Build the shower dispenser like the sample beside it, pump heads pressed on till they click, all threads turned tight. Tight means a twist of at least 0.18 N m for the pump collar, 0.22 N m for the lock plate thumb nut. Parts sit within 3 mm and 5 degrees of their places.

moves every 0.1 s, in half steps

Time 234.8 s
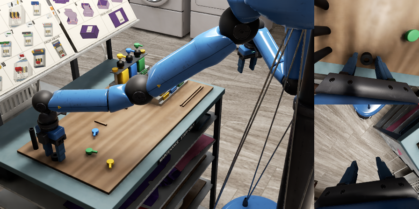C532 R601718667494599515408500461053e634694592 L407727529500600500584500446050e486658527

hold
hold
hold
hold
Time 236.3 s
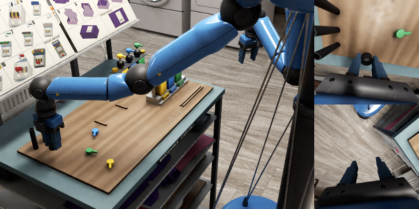C532 R601704667494599515408500461053e633682593 L407713529499600500584500446033e487647527

R500462500e500458500 L502462501e500458500
R500458500e500458500 L500456500e500458500
R501458498e500458500 L500458500e500458500
R500460500e501460498 L500460500e500458500
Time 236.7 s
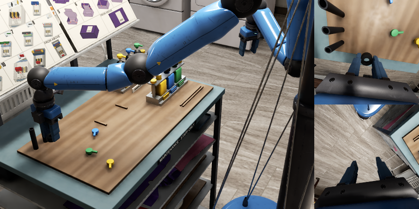C532 R601695667494599515408500461053e633673593 L407704529500600500584500446033e487638527

R500462500e500460500 L502460501e500460500
R500460500e500460500 L500460500e500460500
R500460500e500460500 L500460500e500460500
R500464500e501460498 L500464500e498458499
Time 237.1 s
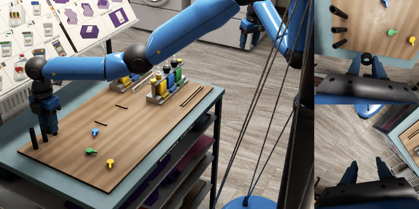C532 R601686667494599515408500461053e633664593 L407695529500600500584500446033e487629527

R500474500e502460494 L502474501e498458499
R502488501e502474494 L502486501e498474499
hold
hold
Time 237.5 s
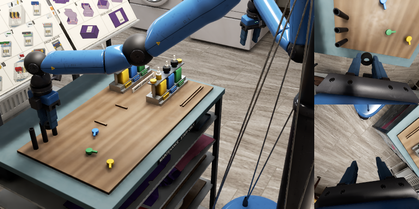C532 R601683667494599515408500461053e634658592 L407692529500600500584500446033e486623527

L498498499
hold
hold
R501498498 L511482510500498500500
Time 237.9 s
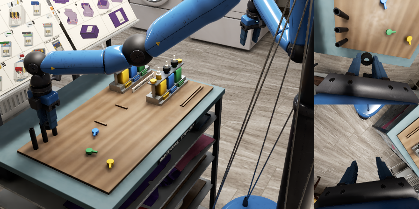C532 R601683667494599515408500461053e634658592 L407692529500600500584500446033e486623527

L528460529500494500500
L554460554500488500500
L575472578501482498500
L588484591501478498500
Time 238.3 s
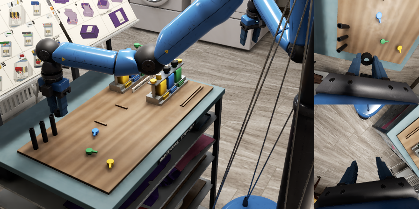C532 R601683667494599515408501461053e634658592 L417685540499600500589501454033e497635531

L591486594501478498500
L591488594501478498500
L589490593501476498500
L590492591503476503500
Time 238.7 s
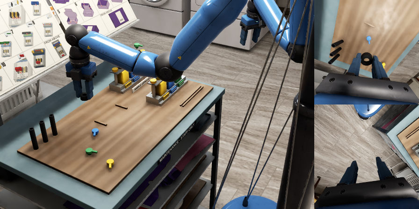C532 R601683667494599515408500461053e634658592 L437682560499600500595501470033e511645539

L592492592506478508500
L593494594508478509500
L591494594508478507500
L589496593509478505500
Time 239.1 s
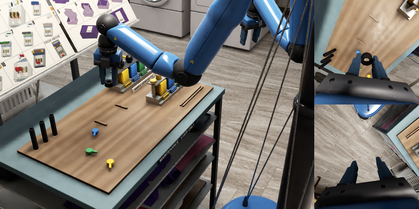C532 R601683667494599515408501461053e634658592 L454680578493600503598507484033e526652543

L589496593508478503500
L589498593509478499500
L589498593508478496500
L588500591506478496500
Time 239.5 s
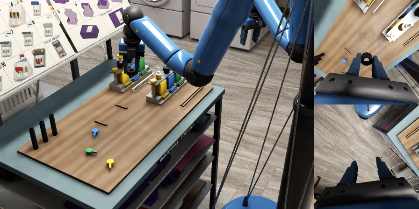C532 R601683667494599515408501461053e634658592 L476680601491599508600509504033e535654547

L587500592504478493500
L589506593501478492500
L585510592497478491500
L565522570493484489500
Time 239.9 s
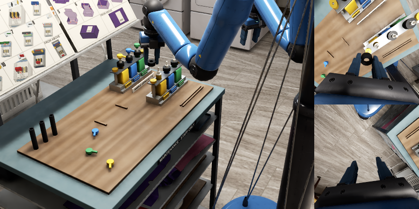C532 R601683667494599515408500461053e634658592 L495681621494600506598504520033e539652555

L539534542489490490500
L517530518490496492500
L504516506
L498506499
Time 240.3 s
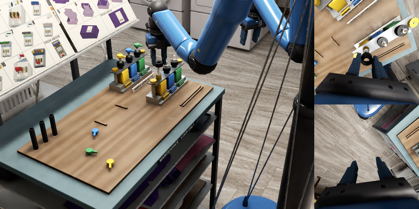C532 R601683667494599515408500461053e634658592 L501687627500600500597500524033e539650560

hold
hold
hold
L499514502500498500500
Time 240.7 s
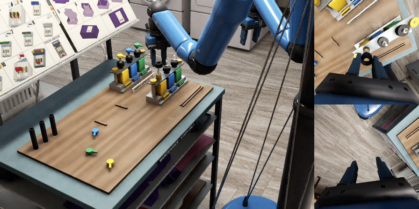C532 R601683667494599515408500461053e634658592 L501687627500600500597500524033e539650560

L497528501
L498532499
L500530500
L500524500
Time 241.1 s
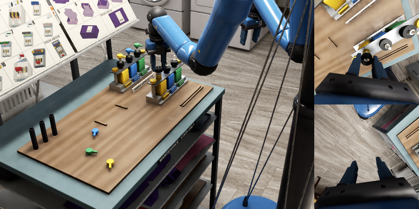C532 R601683667494599515408500461053e634658592 L500694627500600500597500525033e540651559

L501518498
L501516498
L500514500
hold
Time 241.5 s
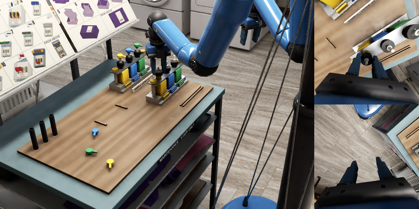C532 R601683667494599515408500461053e634658592 L500697627499600500597501525033e540651558

hold
hold
hold
L500496500
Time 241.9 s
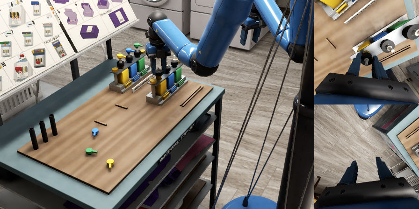C532 R601683667494599515408500461053e634658592 L500697627499600500597501525033e540651558

L503486499
L500486500
hold
hold
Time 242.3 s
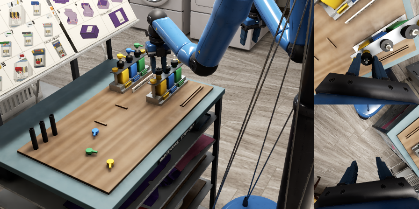C532 R601683667494599515408500461053e634658592 L500695627500600500597500525033e540651559

hold
L500502500
L499506502501500498500
L499508502
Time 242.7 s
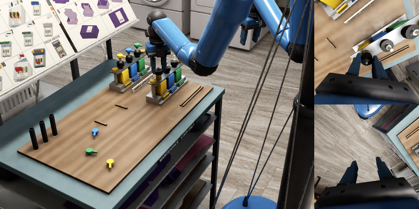C532 R601683667494599515408500461053e634658592 L500696627500600500597500525033e540651559

L498508499
L500508500
L500508500
hold
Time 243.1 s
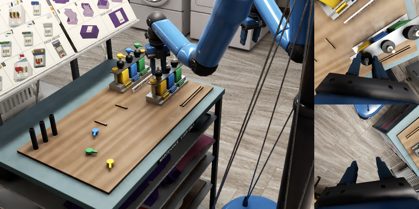C532 R601683667494599515408500461053e634658592 L500697627500600500597500525033e540651559

hold
hold
L500502500500550500500
L503502499500598500500
L503502499500616500500
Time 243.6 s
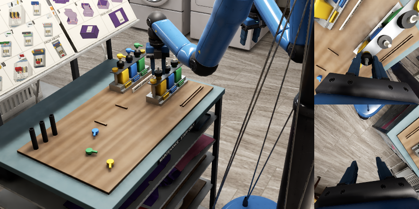C532 R601683667494599515408500461053e634658592 L500697627500600500599500489033e540651559

L501502498500616500500
L501502498500616500500
L501502498500616500500
L501502498498616499500
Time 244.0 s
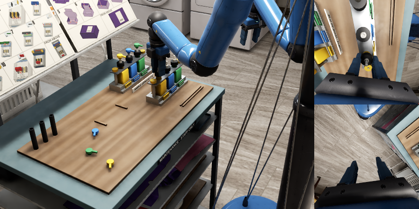C532 R601683667494599515408500461053e634658592 L500697627500600500555500417033e540651558

L501502498498616499500
L501502498501618498500
L501502498501618498500
L501502498500616500500
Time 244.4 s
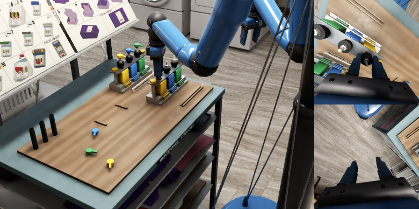C532 R601683667494599515408500461053e634658592 L500698627500600500470500404033e540651558

L501502498500616500500
L501502498498616499500
L500502500498616499500
L500502500500616500500
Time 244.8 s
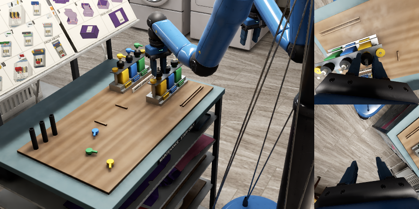C532 R601683667494599515408500461053e634658592 L500698627500600500408500462033e540651558

L501502498500616500500
L501502498500616500500
L500500500500618500500
L500500500500618500500
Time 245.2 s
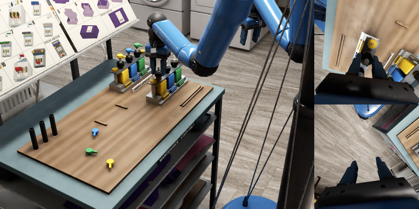C532 R601683667494599515408500461053e634658592 L500698627500600500407500537033e540651558

L500500500500616500500
L500500500500616500500
L500500500500616500500
L500500500500616500500
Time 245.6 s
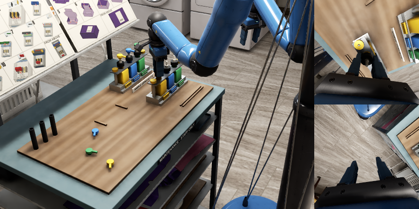C532 R601683667494599515408500461053e634658592 L500698627500600500480500598033e540651558

L500500500501616498500
L500500500501616498500
L500500500500610500510
L500500500500572500505
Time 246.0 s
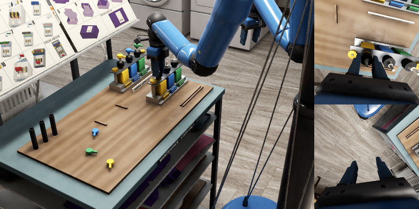C532 R601683667494599515408500461053e634658592 L500698627500600500561500579033e540651558

L500500500500530500500
hold
hold
hold
hold
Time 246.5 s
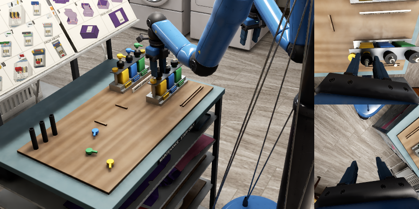C532 R601683667494599515408500461053e634658592 L500698627500600500571500570038e540651559

hold
L502500501500452500500
L502500501500402500500
L501498498500386500500
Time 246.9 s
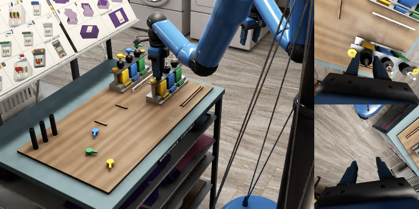C532 R601683667494599515408500461053e634658592 L500698627500600500532500595038e540651559

L501498498500384500500
L500500500500384500500
L500500500500384500500
L500500500498384499500
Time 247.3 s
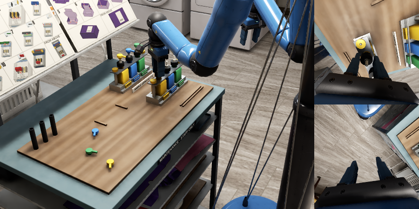C532 R601683667494599515408500461053e634658592 L500698627500600500447500585038e540651558

L500500500498384499500
L500498500500384500500
L500498500500382500500
L501500498500384500500
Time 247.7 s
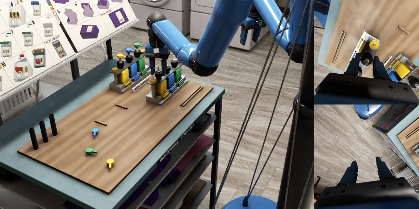C532 R601683667494599515408500461053e634658592 L500698627500600500401500513038e540651558

L501500498500384500500
L500500500500384500500
L500498500498384499500
L500498500498384499500
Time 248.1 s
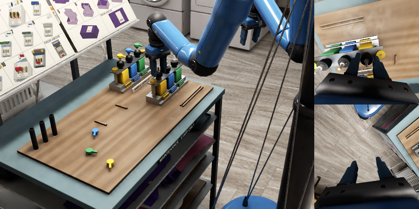C532 R601683667494599515408500461053e634658592 L500698627500600500427500432038e540651558

L500500500500384500500
L500500500500384500500
L500498500500382500500
L500498500500382500500
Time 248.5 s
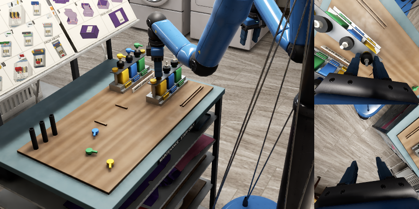C532 R601683667494599515408500461053e634658592 L500698627500600500506500400038e540651559

L500500500500384500500
L500500500500384500500
L500500500500384500500
L501500498498384499500
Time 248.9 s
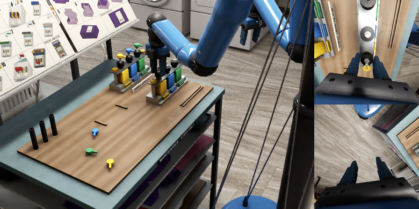C532 R601683667494599515408500461053e634658592 L500698627501600500581500441038e540651558

L503500499498384499500
L500498500499384502500
L500498500499392502487
L500500500500430500500
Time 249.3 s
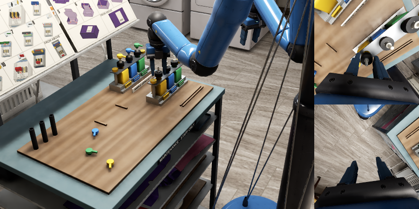C532 R601683667494599515408500461053e634658592 L500698627500600500598500518038e540651558

L500500500500470500500
hold
hold
hold
hold
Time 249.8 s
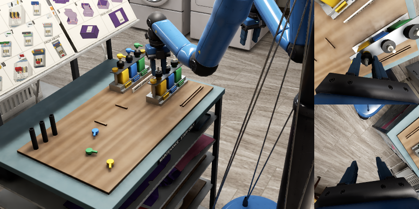C532 R601683667494599515408500461053e634658592 L500698627500600500597500525033e540651558

L500500500500550500500
L500500500500598500500
L500500500500614500500
L500500500500616500500
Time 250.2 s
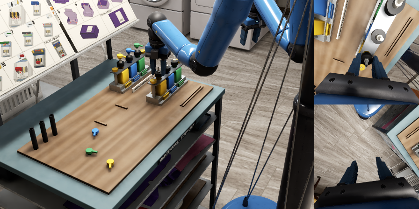C532 R601683667494599515408500461053e634658592 L500698627500600499591500458033e540651559

L500500500503616499500
L500500500503616499500
L500500500500618500500
L502500501500618500500
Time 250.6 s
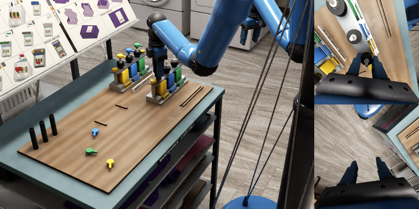C532 R601683667494599515408500461053e634658592 L500698627500600499525499403033e540651558

L500500500500616500500
L500500500501616498500
L500500500501616498500
L502500501502616501500
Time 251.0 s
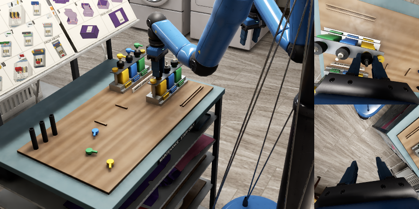C532 R601683667494599515408500461053e634658592 L500698627500600499441500419033e540651559

L502500501502616501500
L500500500501616498500
L500500500501616498500
L502500501501616498500
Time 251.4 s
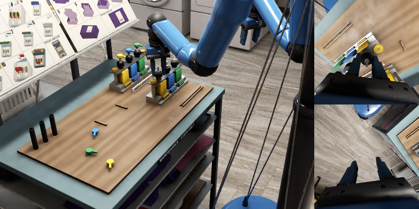C532 R601683667494599515408500461053e634658592 L500698627500600500401500483033e540651558

L502500501500616500500
L502500501500616500500
L501500498501618498500
L501500498501618498500
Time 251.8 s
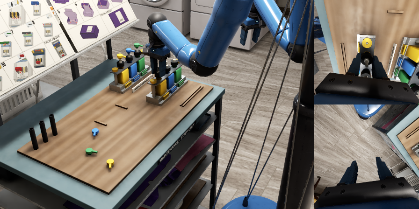C532 R601683667494599515408500461053e634658592 L500698627500600500432500573033e540651558

L500500500500616500500
L502500501500616500500
L500500500500616500500
L501500498500616500500
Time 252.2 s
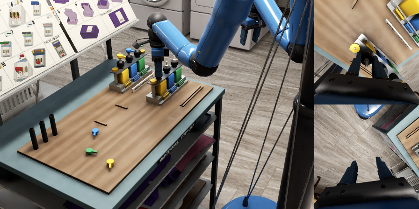C532 R601683667494599515408500461053e634658592 L500698627500600500513500599033e540651558

L501500498500616500500
L500500500500610500510
L500500500500572500505
L500500500500530500500
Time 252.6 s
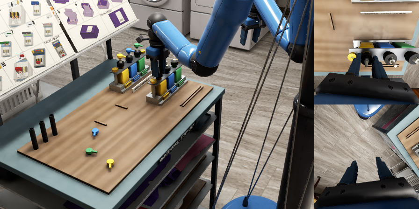C532 R601683667494599515408500461053e634658592 L500698627500600500570500571033e540651558

hold
hold
L500498500
hold
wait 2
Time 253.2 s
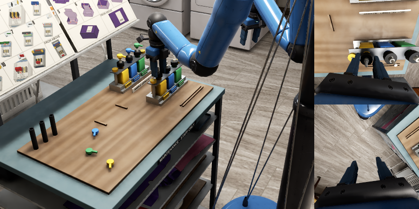C532 R601683667494599515408500461053e634658592 L500698627500600500571500570038e540651558

L500500500500452500500
L500500500500402500500
L500500500500384500500
L500500500500384500500
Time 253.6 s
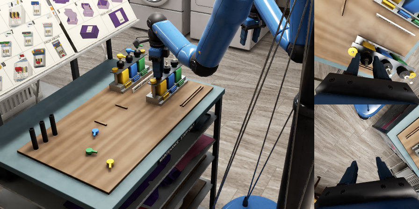C532 R601683667494599515408500461053e634658592 L500698627500600500521500598038e540651558

L501500498498384499500
L501500498498384499500
L500498500500384500500
L500498500500384500500
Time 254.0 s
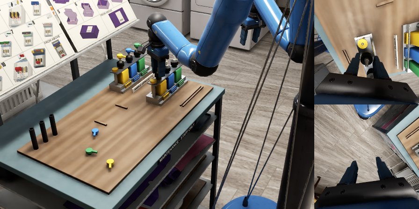C532 R601683667494599515408500461053e634658592 L500698627500600500438500578038e540651558

L500500500500384500500
L500500500500384500500
L500500500500384500500
L500500500500384500500
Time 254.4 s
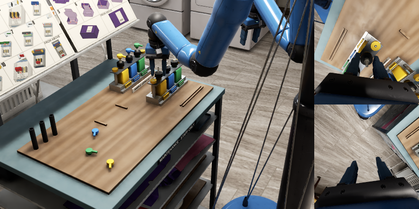C532 R601683667494599515408500461053e634658592 L500698627500600500400500502038e540651558

L500500500498384499500
L500498500498384499500
L500498500500384500500
L502500501500384500500
